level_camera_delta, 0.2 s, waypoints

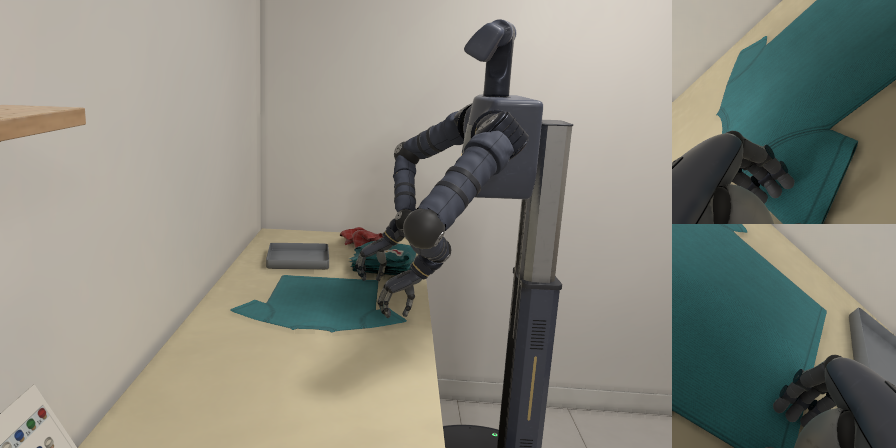R 136 697 2057, 0 100 0, -99 0 10, 32, tips 15 24 124, 21 70 126, 4 70 126, -13 71 122, -28 73 109. L 193 697 1749, 0 100 0, 99 0 -11, 32, tips 15 -23 124, 21 -70 125, 4 -70 125, -13 -71 122, -28 -73 109. Base. Camera 726, 1 24 97, 100 -3 0

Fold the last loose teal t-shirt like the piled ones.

R500515501500499500501t500500500i500500500m500500500l500500500 L500515500500500500499t500500500i500500500m500501500r500501500l500500500 B500500500
